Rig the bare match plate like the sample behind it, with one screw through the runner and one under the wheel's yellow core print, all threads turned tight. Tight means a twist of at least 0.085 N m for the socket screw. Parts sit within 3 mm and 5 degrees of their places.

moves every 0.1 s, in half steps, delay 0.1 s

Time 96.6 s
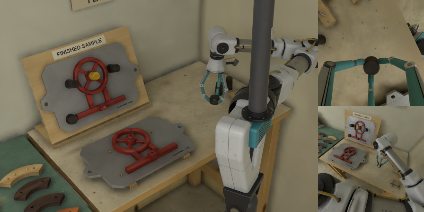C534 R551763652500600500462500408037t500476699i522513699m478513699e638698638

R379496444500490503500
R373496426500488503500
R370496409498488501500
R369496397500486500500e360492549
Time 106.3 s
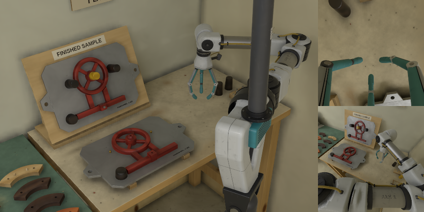C534 R548765670499600499498499400049t500469699i527516699m473516699e636698640

R597498632e524508485
R590496622e513504493
R581496606
R562496579
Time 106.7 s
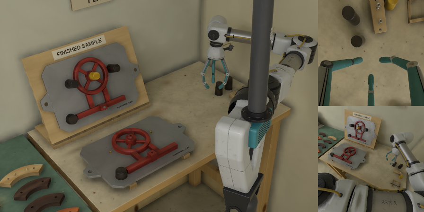C534 R563766691499600499498499400049t500469699i527516699m473516699e639699638

R540498552
R523498528
hold
R504496502
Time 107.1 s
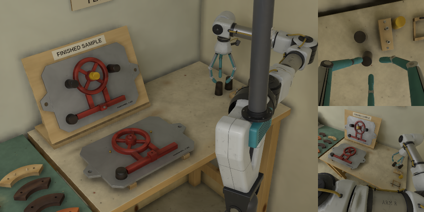C534 R570766700499600499498499400049t500469699i527516699m473516699e639699638

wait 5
R499496496
hold
hold
R492500503
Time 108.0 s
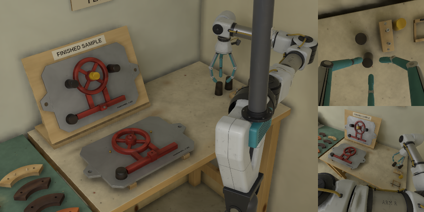C534 R570766700499600499498499400049t500469699i527516699m473516699e639699638

R489508508502500499500
R488526511
R492544506
R497552502
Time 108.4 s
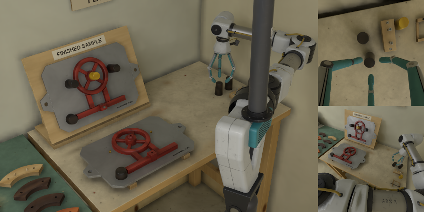C534 R568768702500600500498500400049t500469699i527516699m473516699e637698639

R499548498
R500534497
R500522497
hold
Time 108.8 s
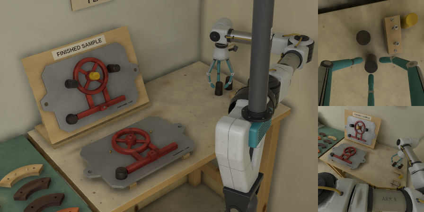C534 R568776702500600500498500400049t500469699i527516699m473516699e637699640

hold
hold
Rt500503500i498499500m502499500
Rt500508500i493496500m507496500
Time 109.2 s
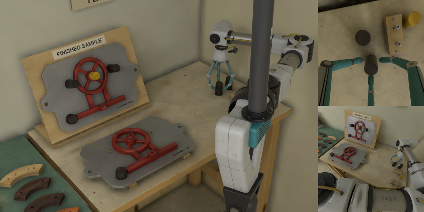C534 R568777702500600500498500400049t500469699i527516699m473515699e637699640

Rt500501500i499499500m501499500
Rt500505499i493496499m507496499
Rt500502500i499499500m501499500
Rt500504500i496498500m503498500
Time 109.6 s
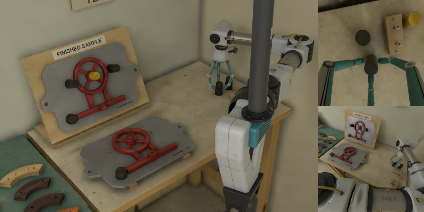C534 R568777702500600500498500400035t500476699i521512699m480512699e637699640

Rt500504501i497498501m503498501
Rt500504500
Rt500503499i497498499m503498499
Rt500506498i491495497m508496497
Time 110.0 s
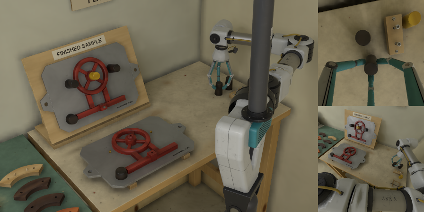C534 R568777702500600500498500400031t500478699i519511700m481511699e637699640

Rt500507497i490494496m509495496
Rt500509498i489494497m510494497
hold
Rm510494497
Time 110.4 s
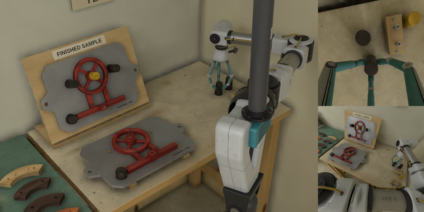C534 R568777702500600500498500400030t500479699i518511699m482511699e637699640

Ri489493496m511494497
Ri489492496
hold
R499494496t500509497i488492496m512493496
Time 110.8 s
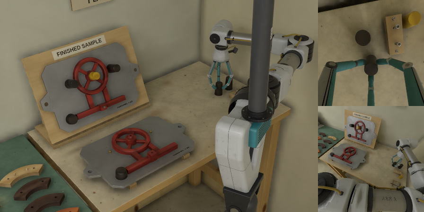C534 R568777702500600500498500400029t500479699i518511699m482511699e637699640

R499478496
R498454494
R487422482i487492496
R471402467t500510498m513493496
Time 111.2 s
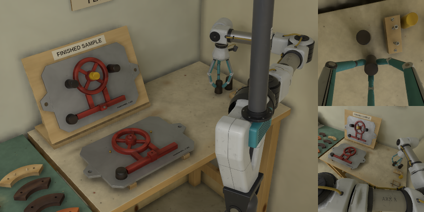C534 R567771702500600500498500400029t500479699i518511699m482511699e637698639

R443402438
R417418412t500510497i486492495
R399444393500500500500
R388468381
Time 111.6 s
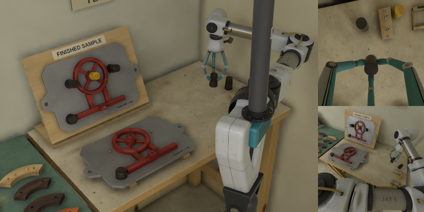C534 R556758690500600501498501400029t500479699i518511699m482511699e634697641

R381484376
R380492374
R380496374
R379496373
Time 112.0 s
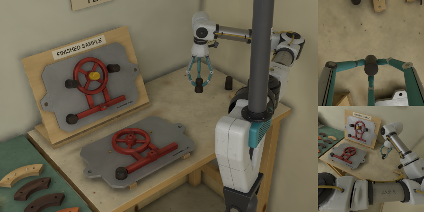C534 R534756669500600501498501400029t500479699i518511699m482511699e624697646

R379496373
R379496373
R379496373e392480531
R380496374
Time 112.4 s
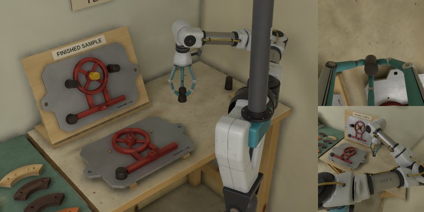C534 R515757649500600500498500400029t500479699i518511699m482511699e608697652

R380494374498500501500
R380494374
R380496374t500509498i486491495m514492495
R380496374e353490495
